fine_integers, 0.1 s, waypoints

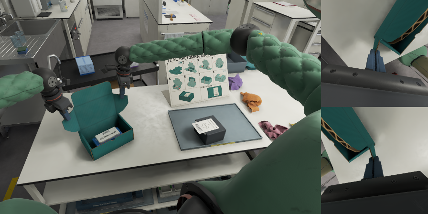R 866 86 193, 2 16 -99, 100 -9 1, 2. L 794 347 193, 10 -13 -99, -81 -59 0, 2. Base. Camera 43 235 774, 72 -31 -62, -39 -92 2
86636,8597,19294,-22402,-20430,-1861,209,79406,34704,19316,27291,-13941,2238,207,0,0,0

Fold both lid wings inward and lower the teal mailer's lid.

85536,8769,19237,-25087,-17316,-2049,342,78647,33883,19341,29093,-10193,2370,340,-7,0,-2
